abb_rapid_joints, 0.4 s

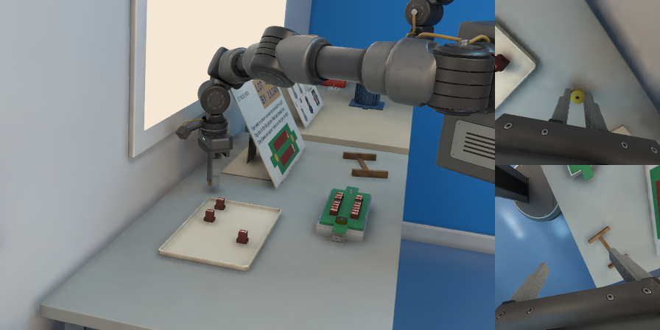R joints 127 30 -112 123 -70 25 70, 440 -200 252, 0 0 -100, 93 37 0, 104. L joints 89 9 -123 36 -68 29 11, 680 248 29, -2 -5 -100, 93 -38 0, 23. Torso joints 769. Camera -448 1227 561, 68 -66 -31, -68 -73 7
T_ROB_R: MoveAbsJ [126.5,29.7,-111.9,123.3,-70.1,24.5,70.0], vmax, fine, tool0;
T_ROB_R: g_MoveTo 104.4;
T_ROB_L: MoveAbsJ [89.1,8.6,-122.8,35.8,-67.9,28.5,10.5], vmax, fine, tool0;
T_ROB_L: g_MoveTo 23.5;
Set_torso [768.8];

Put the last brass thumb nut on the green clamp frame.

T_ROB_R: MoveAbsJ [126.7,29.7,-111.9,123.3,-70.2,24.7,69.8], vmax, fine, tool0;
T_ROB_L: MoveAbsJ [92.4,19.7,-104.7,65.2,-76.4,10.5,42.0], vmax, fine, tool0;
T_ROB_L: g_MoveTo 19.3;
Set_torso [767.7];
